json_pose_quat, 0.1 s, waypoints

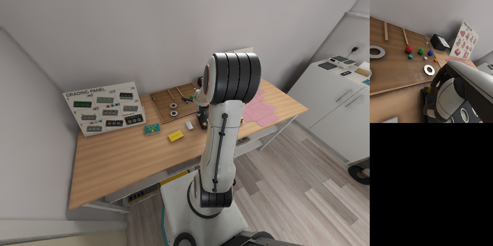R 572 -245 36, 0 0 -100, 73 -69 0, 10, tips 24 43 155, 25 86 156, 9 62 106, -14 57 93, -30 55 85. Base. Camera 11 125 732, 58 -25 -78, -40 -92 0
{"arm": {"position": [0.572, -0.245, 0.036], "rotation": [0.002, -0.918, -0.396, 0.001], "gripper": 0.010, "thumb": [0.024, 0.043, 0.155], "index": [0.025, 0.086, 0.156], "middle": [0.009, 0.062, 0.106], "ring": [-0.014, 0.057, 0.093], "little": [-0.030, 0.055, 0.085]}, "base": [0.000, 0.000, 0.000]}

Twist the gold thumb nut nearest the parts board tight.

{"arm": {"position": [0.573, -0.244, 0.035], "rotation": [0.002, -0.920, -0.392, 0.001], "gripper": 0.000, "thumb": [0.027, 0.069, 0.142], "index": [0.030, 0.064, 0.143], "middle": [0.009, 0.061, 0.099], "ring": [-0.014, 0.057, 0.088], "little": [-0.029, 0.056, 0.079]}}
